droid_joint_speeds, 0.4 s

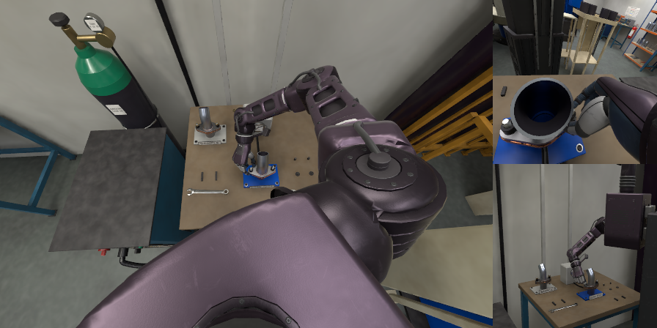R joints 62 42 -111 75 -57 67 91, 320 -190 84, -40 -18 -90, -41 91 -1, 15, tips 13 20 105, 13 58 106, 5 36 61, -8 34 55, -18 34 49. Torso joints 897. Base. Head -32 66. Camera 102 -34 735, 35 -22 -91, -53 -85 0

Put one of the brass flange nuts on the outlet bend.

[0.09, 0.03, 0.01, 0.10, 0.00, 0.04, 0.08, 0.82, 0.000, 0.000, 0.000, 0.000, 0.000, 0.000, 0.000, 0.000, 0.000, 0.000, 0.000, 0.000, 0.002, -0.003, 0.003, 0.000, 0.000, 0.000, 0.000, 0.00, 0.00]
